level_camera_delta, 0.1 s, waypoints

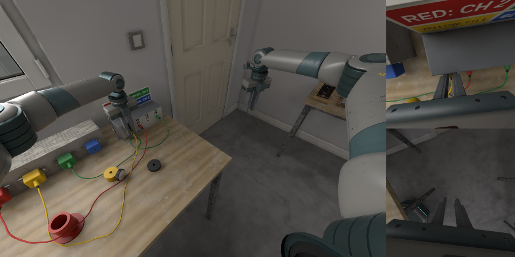R 294 486 682, 0 100 0, 94 0 34, 24. L -306 535 559, 1 100 0, 69 -1 72, 12. Base. Camera 592, 0 68 73, 100 0 0

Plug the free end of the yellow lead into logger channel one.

R500500500500499500500 L500501500501500501488 B500500500
